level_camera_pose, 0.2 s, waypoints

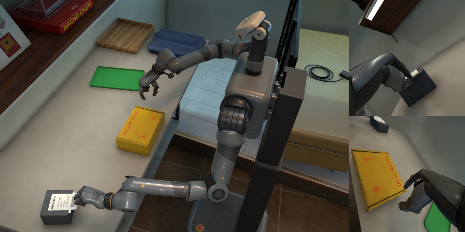R -103 1166 1336, 4 100 1, -95 4 -31, 24, tips 17 18 124, 26 74 125, 6 43 75, -13 40 66. L -358 1236 767, -71 70 10, 69 71 -9, 0, tips 17 -38 123, 24 -52 125, 6 -45 64, -14 -43 57. Base. Camera 2205, 2 70 71, 100 -2 0
R474792584504600501405504469024t500500500i500500500m500500500r500500500 L411809442429570510569571491000t500500500i500500500m500500500r500500500 B500500500

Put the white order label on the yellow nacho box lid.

R474791584504600501405504469024 L413804442430570509570571498000t502488496i499513494
